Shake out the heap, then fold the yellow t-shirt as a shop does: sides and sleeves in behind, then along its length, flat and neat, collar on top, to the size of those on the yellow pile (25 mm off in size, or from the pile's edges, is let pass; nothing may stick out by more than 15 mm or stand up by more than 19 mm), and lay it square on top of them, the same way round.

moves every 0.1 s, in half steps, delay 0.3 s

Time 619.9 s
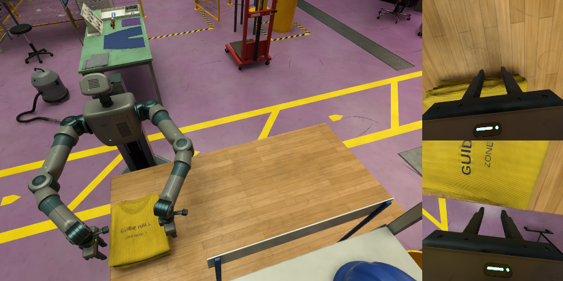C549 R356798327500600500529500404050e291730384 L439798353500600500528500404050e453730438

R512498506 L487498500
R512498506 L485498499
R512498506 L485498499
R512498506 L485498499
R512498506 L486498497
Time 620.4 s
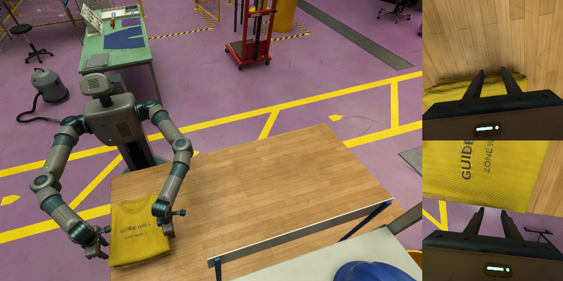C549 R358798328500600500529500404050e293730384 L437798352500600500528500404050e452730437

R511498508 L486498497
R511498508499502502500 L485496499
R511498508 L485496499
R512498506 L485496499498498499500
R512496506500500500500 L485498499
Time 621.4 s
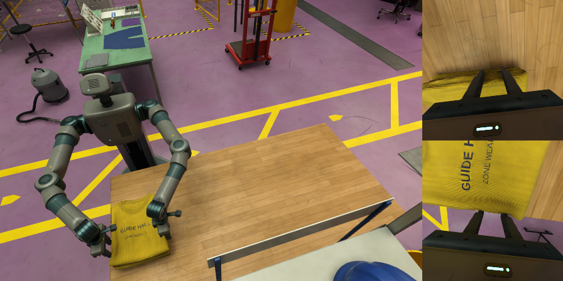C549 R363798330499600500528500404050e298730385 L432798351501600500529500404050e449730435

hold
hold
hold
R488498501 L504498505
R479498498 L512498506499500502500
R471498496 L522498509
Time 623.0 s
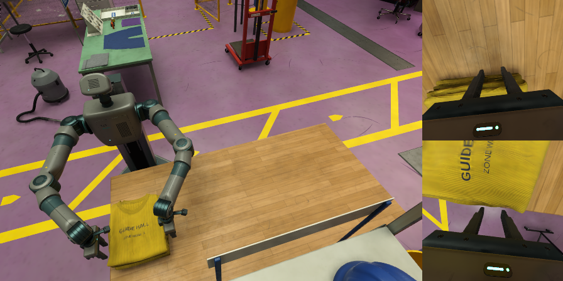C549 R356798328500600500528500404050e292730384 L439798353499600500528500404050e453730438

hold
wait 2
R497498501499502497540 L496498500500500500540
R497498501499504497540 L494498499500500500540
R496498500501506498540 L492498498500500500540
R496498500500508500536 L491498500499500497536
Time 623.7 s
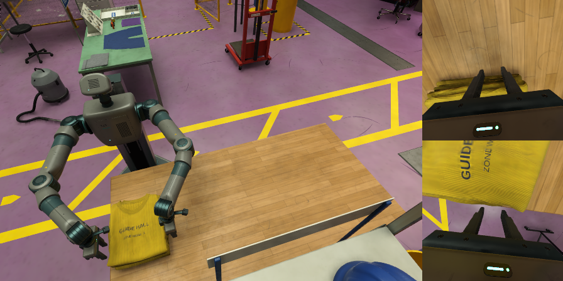C549 R356798328500600500528500404050e292730384 L439798353499600500528500404050e453730438

R497498501500510500500 L491498500
R497498501500510500500 L491498500
R497498501500512500500 L491498500
R497498501500512500500 L491498500
R499498502 L493498501
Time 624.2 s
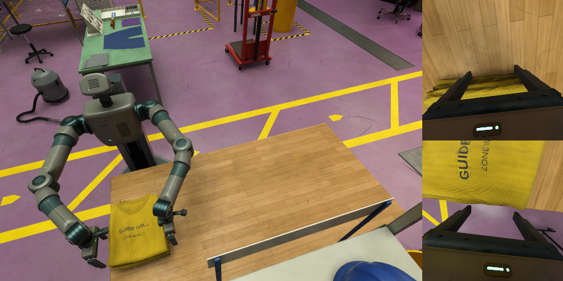C549 R355798327500600500524500403124e291731384 L438798352500600500528500404124e452730437

hold
hold
hold
hold
hold
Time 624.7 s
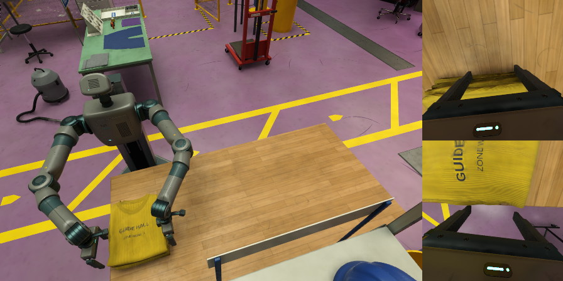C549 R355798327500600500518500402124e291731384 L437798352500600500528500404124e452730437

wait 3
R501498503
R504498505 L498496504
R511498506
R512498506
R514498507
R512498506 L496498503
R512498506
R512498506
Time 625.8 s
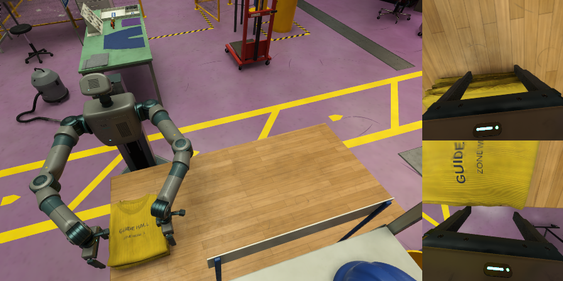C549 R357798327500600500518500402124e293731384 L437798352500600500528500404124e452730437

R514498507
R514498507 L497498501502500501500
R514498507
R512498506
R510498507 L496498503
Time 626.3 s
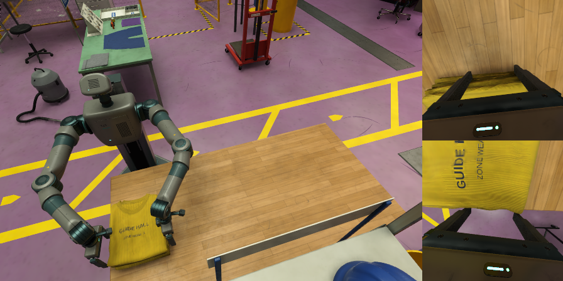C549 R359798328500600500518500402124e295731385 L436798352500600500528500404124e452730437

hold
hold
hold
hold
hold
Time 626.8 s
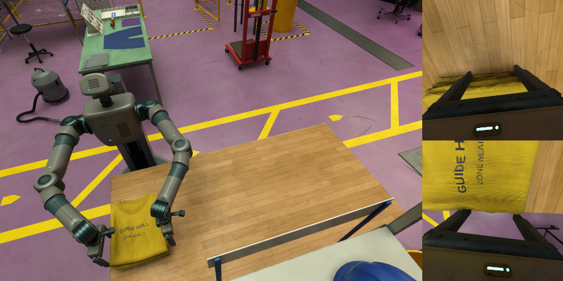C549 R362798329500600500518500402124e297731385 L436798352500600501528501404124e451730436

R489498499 L503496504
R481498497 L507496504
R473498495500502500500 L511496506497500501500
R470498493 L511498506
R470496493 L512498506
R471496494 L511498506
R479496498 L509498505
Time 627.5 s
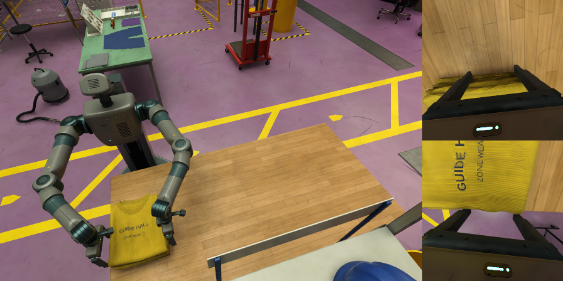C549 R360798328500600500518500402124e296731385 L437798352500600501528501404124e451730436

R487498500
hold
hold
hold
R496484503 L498482504
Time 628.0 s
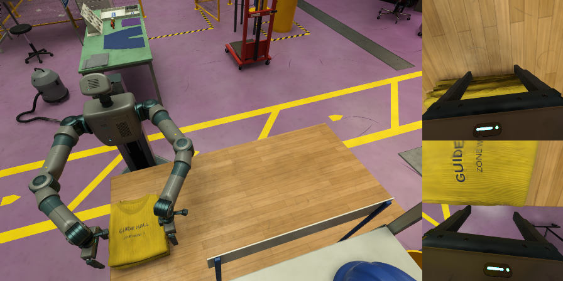C549 R356798327500600500517500401124e292731384 L439798353499600500528500404124e453730438

R496466503499498502500 L498466504
R495438502499496502500 L496438503501500498500
R496420503499494502500 L495420504
R503410511500492500500 L482412504
R510414519500492500500 L469412507
R518418530500492500500 L452418509e472450490
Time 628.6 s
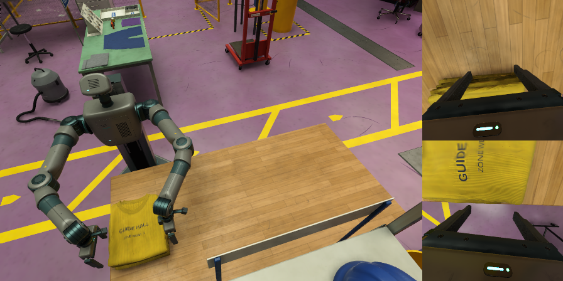C549 R355792327500600500518500402124e292728384 L439792353500600500528500404124e453728438

R524422537500492500500 L441422510e471454491
R528424542 L434424511
R530424543500494500500 L431424511
R531426541500494500500 L431426511
R531428541500492500500 L434426511
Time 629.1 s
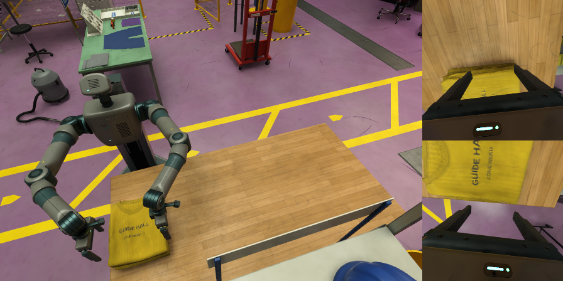C549 R358778330500600500523500403124e293720386 L433778353500600500528500404124e450719437

R526436536 L441438510
R520450531500494500500 L451448508
R512466520 L469468507
L482482504
hold
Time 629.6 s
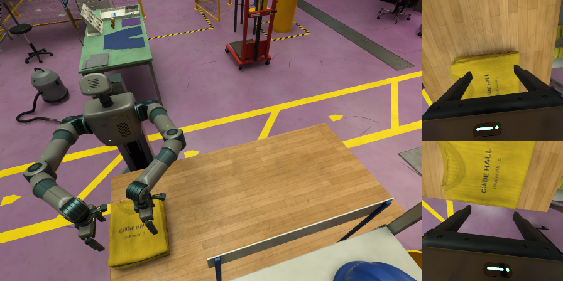C549 R364764337500600500527500404124e296712388 L421764355500600500528500404124e444710436

hold
hold
R498498504
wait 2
R499512506 L500512504
R502530510 L498528508
R505554516 L498554512
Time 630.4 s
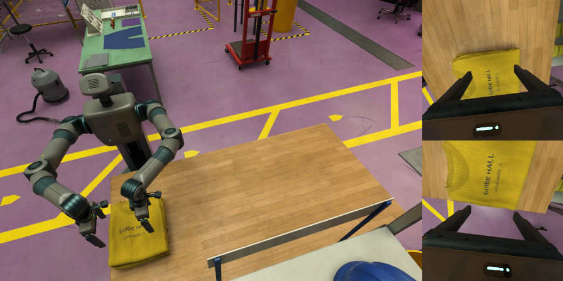C549 R365760339500600500529500404124e298710389 L417760355500600500528500404124e442708435

R508574520 L497572514
R509586523e488542489 L498586517
R509590523 L498590517
R508592524 L497592519
R509590525501502498500 L497590519
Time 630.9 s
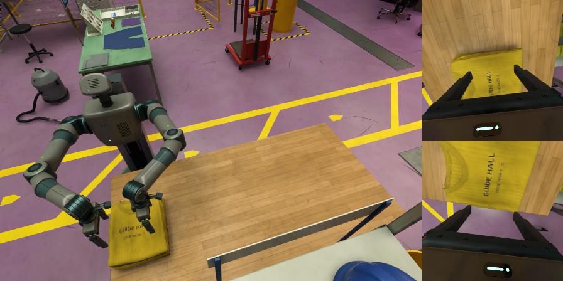C549 R366765341500600500529500404124e296713387 L417765356500600500528500404124e445712436

R507580522 L498578517
R504562518 L497562514
R502538513 L497538510
hold
R500506504
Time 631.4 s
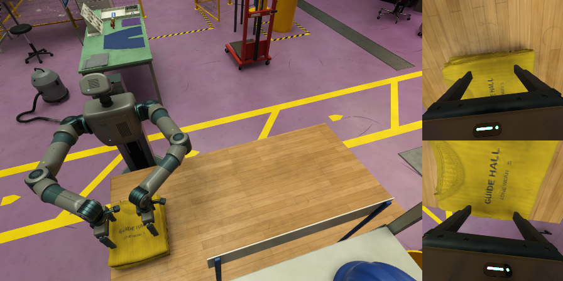C549 R368784345500600500528500404124e293722385 L416784359500600500528500404124e451721437

hold
hold
hold
hold
R499500502 L499502502
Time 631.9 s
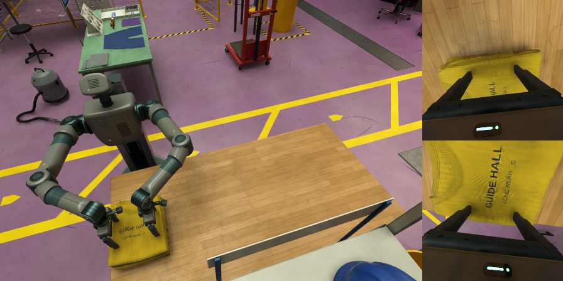C549 R368789346500600500528500404124e292724385 L416789360500600500528500404124e452723438

R499504502 L499504502
R499508502 L499508502
R499510502 L497508501
R499508502 L497510501
R499508502498498499500 L497510501
R497508501 L499510502
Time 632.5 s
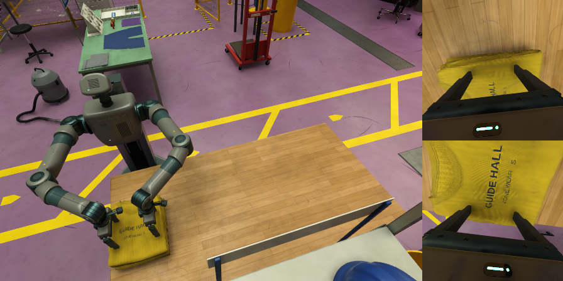C549 R368790346500600500528500404124e292725385 L416790360500600500528500404124e452724438

R497508501 L499508502
R499508502 L499508502
R498508504 L499508502
R498510504 L499510502
R498510504 L499510502
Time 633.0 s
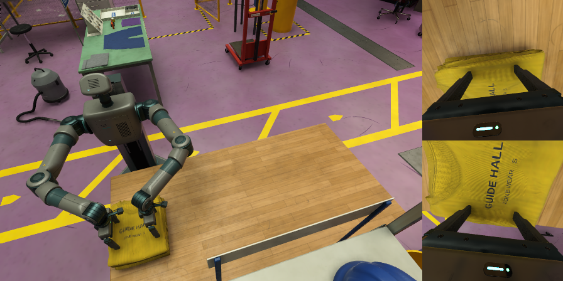C549 R368792346500600499529499404124e292726385 L416792360500600500528500404124e452725438

R499510502 L499510502
R499508502 L499508502
R499506502
hold
hold
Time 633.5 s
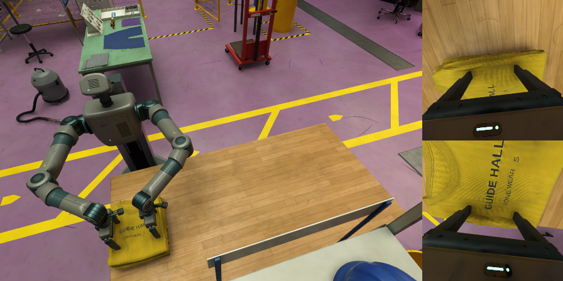C549 R368794346500600499529499404124e291727384 L416795360500600500528500404124e452726437

hold
R501502503 L501502503
R503502504 L502500505
R504500505 L503500506
R506500505502500501500 L503500506
R506500505 L505500507
R508500506 L505500507
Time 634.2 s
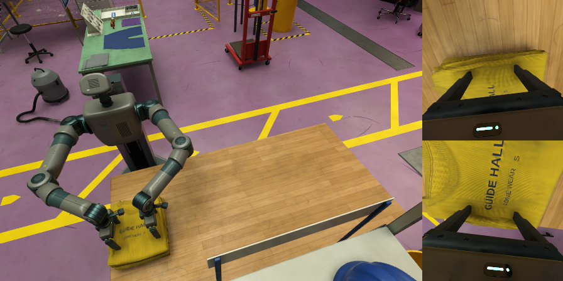C549 R368795346500600499529499404124e292728384 L416795360500600500528500404124e452727437

L507500508
R508500506 L505500507
L505500507
R508500506 L506500505
L506500505500498500500
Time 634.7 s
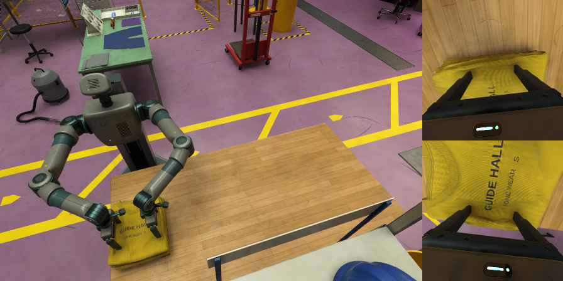C549 R370795347500600500529500404124e293728385 L417795361500600500528500404124e454727438

hold
L504500505
R503500504
hold
hold
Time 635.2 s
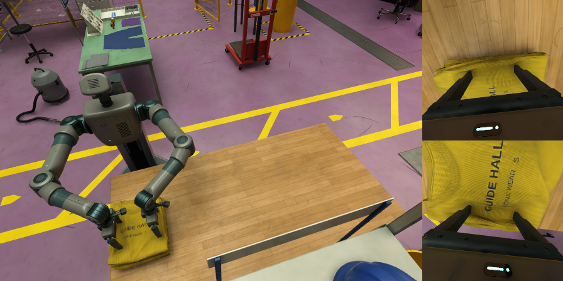C549 R371795347500600500529500404124e294728385 L418795362500600500529500404124e455727439

hold
R501498503 L501498503
R500488504 L501486503
R502470505 L503470504
R501448503 L502446501501502498500
R498426499 L498426499
R494412495 L493414496
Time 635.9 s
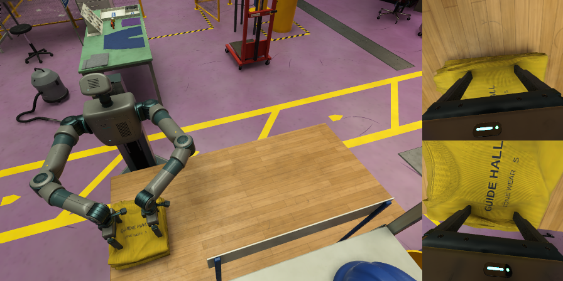C549 R371795347500600500529500404124e294727385 L418795362500600500529500404124e455727439

R489408492 L489410492
R486408488 L488408489
R485408485 L489408487
R485408485 L489408487
R486410488 L488410489
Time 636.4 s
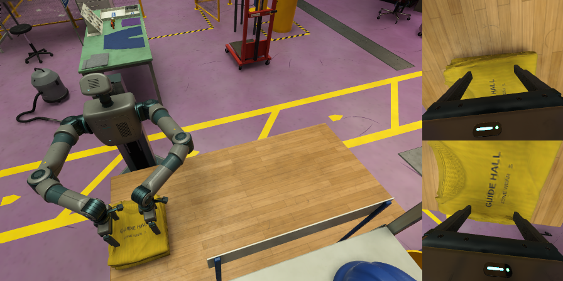C549 R371782347500600500529500404124e295721386 L418782361500600500528500404124e453720439

R487422491 L487420491
R489438492 L490436493
R493460496 L493460496
R496478498
hold
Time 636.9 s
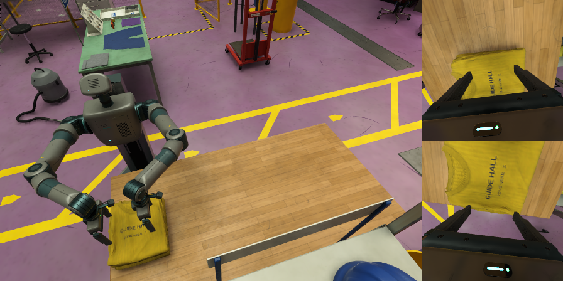C549 R368767344500600500529500404124e296712388 L416767358500600500528500404124e446711437

hold
hold
hold
R497512505500500500497
R498530508500500500497
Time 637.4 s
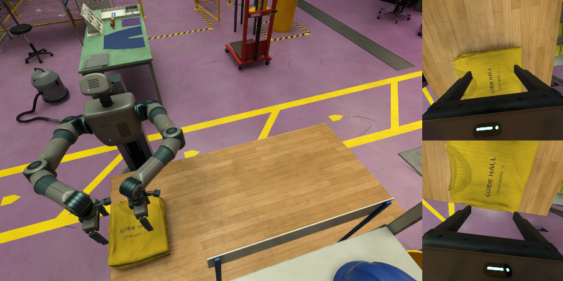C549 R367760343500600500529500404124e297709389 L415760357500600500528500404124e444709436

R499554511
R500572513500500500497
R501584516
R500590518500502500497
R500592518
R500590518500500500497
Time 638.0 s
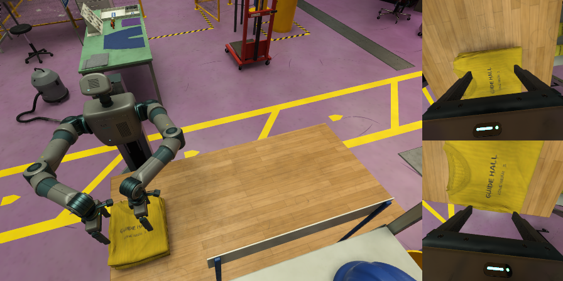C549 R367767344500600500529500404118e295713387 L415760357500600500528500404124e444709436

R501578516
R500560513498500499497
R500538509
R499518506500500500497
hold
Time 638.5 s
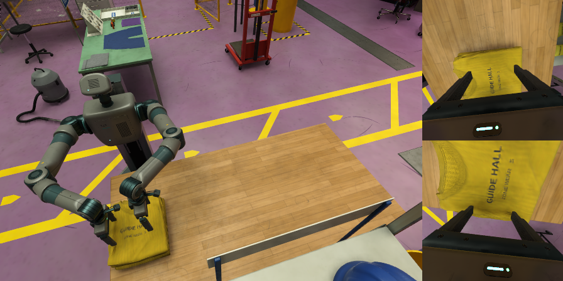C549 R368783346499600500528500404112e292722385 L415760357500600500528500404124e444709436

R500500504500500500497
hold
R499498502500500500497
hold
R499498502501500498497
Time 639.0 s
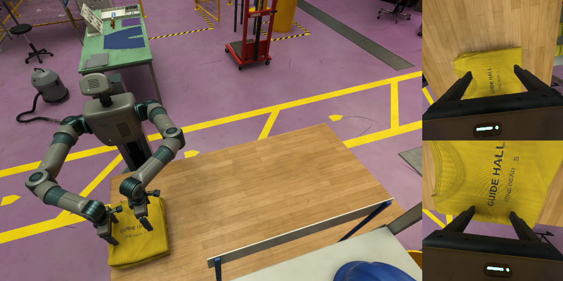C549 R368789348500600500528500404103e291725385 L415760357501600500528500404124e444709436

hold
R499500502498500499497
R499502502
R499506502
R499510502500500500500
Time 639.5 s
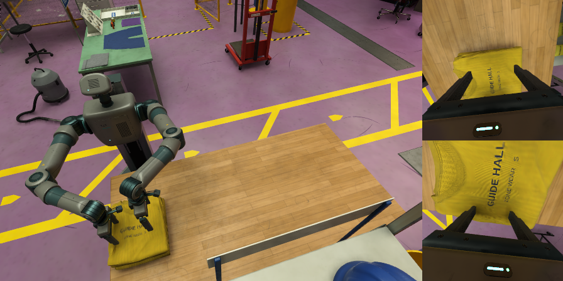C549 R368790348500600500528500404097e291725385 L415760357500600500528500404124e444709436

R499512502
R499512502
R499512502500500500497
R498512504
R498512504
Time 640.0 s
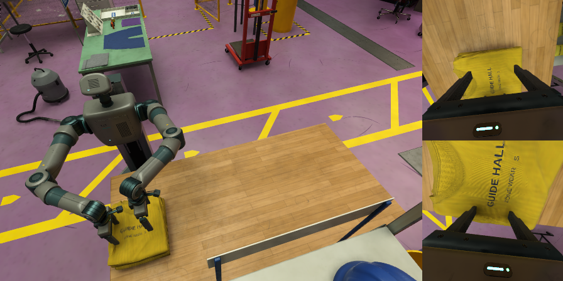C549 R368791348500600500528500404094e291726385 L415760357500600500528500404124e444709436

R499512502
R499510502
R499508502
hold
hold
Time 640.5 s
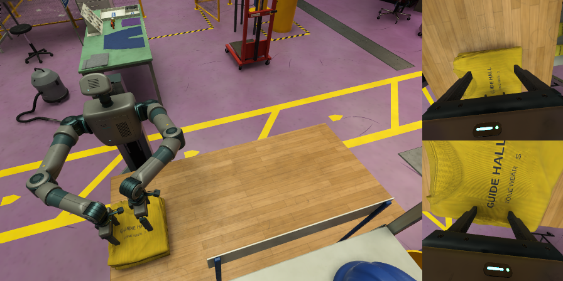C549 R368793348500600500528500404091e291727384 L415760357500600500528500404124e444709436

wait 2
R497500501
R496500500
R493500501
R491498500
R489498499500498500500
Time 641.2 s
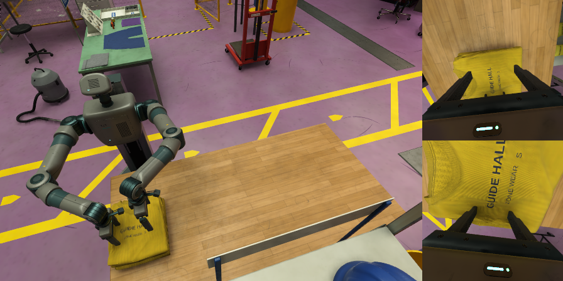C549 R368795348500600500528500404091e291728384 L415760357501600500528500404124e444709436

R489500499
R489500499
R489500499
R489500499
R491500500
